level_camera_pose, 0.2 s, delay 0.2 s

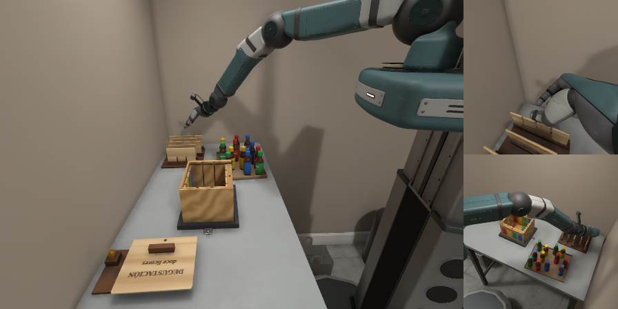R -221 314 1028, -69 72 -6, -9 0 100, 5, tips 15 32 124, 15 61 125, 6 44 74. Base. Camera 1254, 0 42 91, 100 1 0
R445579507431572494491500600005t500500500i500500500m500500500 B500500500

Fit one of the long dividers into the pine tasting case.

R445585507431572494491500600006i500501500
